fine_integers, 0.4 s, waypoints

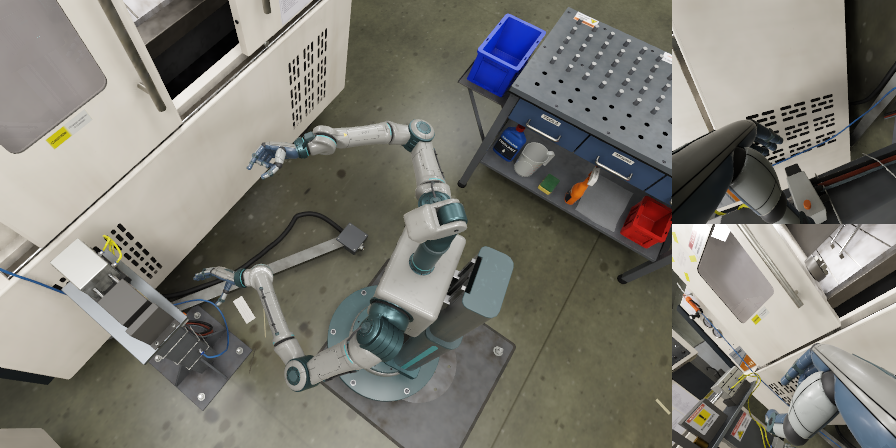R 590 -63 1009, 15 97 -19, 99 -15 -1, 19, tips 15 21 122, 15 74 123, 7 36 86, -8 32 78, -19 32 70. L 652 250 630, 38 78 -50, -90 44 0, 93, tips 15 10 122, 22 -104 119, 4 -105 123, -13 -105 120, -28 -101 99. Camera 126 462 2066, 15 -40 -90, -90 -44 4
59006,-6349,100948,-14700,-12569,-12088,1899,1520,2092,12182,1516,7394,12270,666,3588,8617,-824,3164,7754,-1853,3218,7021,65247,24962,62982,-11521,18387,6611,9310,1463,1003,12219,2156,-10366,11898,374,-10497,12304,-1277,-10544,11954,-2849,-10120,9855

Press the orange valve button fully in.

done
